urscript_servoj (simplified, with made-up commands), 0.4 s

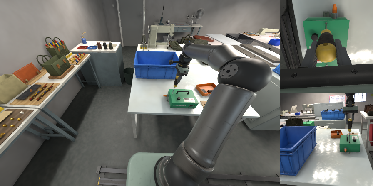R joints 39 32 40 81 -21 74 -91, 588 -123 257, 0 1 -100, 100 5 0, 31. Torso joints 450. Base. Camera 13 152 703, 69 2 -72, 2 -100 0
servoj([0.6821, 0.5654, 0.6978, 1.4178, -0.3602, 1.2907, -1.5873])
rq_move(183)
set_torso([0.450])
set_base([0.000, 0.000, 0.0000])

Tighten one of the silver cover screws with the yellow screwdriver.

servoj([0.7452, 0.6083, 0.8159, 1.4185, -0.4413, 1.3091, -2.0234])
rq_move(205)
